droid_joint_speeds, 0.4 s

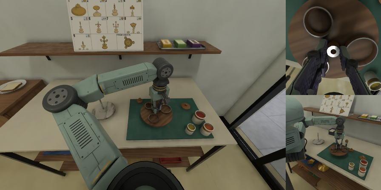R joints -55 99 75 123 74 97 85, 611 -54 113, 0 -1 -100, 43 -90 1, 22. Torso joints 618. Base. Camera 239 5 553, 73 4 -68, 6 -100 0

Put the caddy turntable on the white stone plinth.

[-0.52, 0.12, -0.09, -0.16, -0.12, 0.07, 0.56, 1.00, 0.002, 0.000, 0.000, 0.000]
